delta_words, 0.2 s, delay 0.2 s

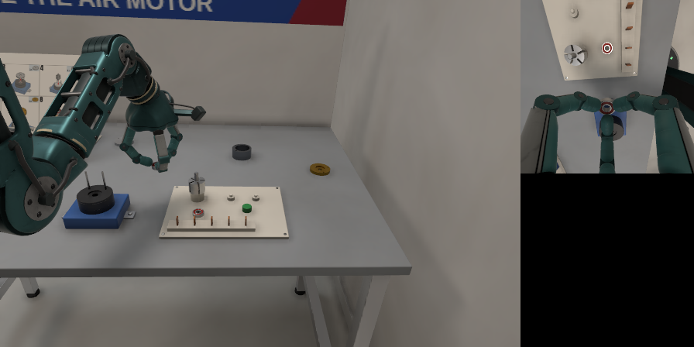R -198 358 648, 1 100 0, -52 0 -86, 20, tips 0 -19 136, 15 9 136, -15 9 136. Base. Camera 485, 2 49 87, 100 -4 0

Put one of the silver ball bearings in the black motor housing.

R left 96 up 11 near 7 ccw 17 close 15t500502499i496497497m504497497 B500500500
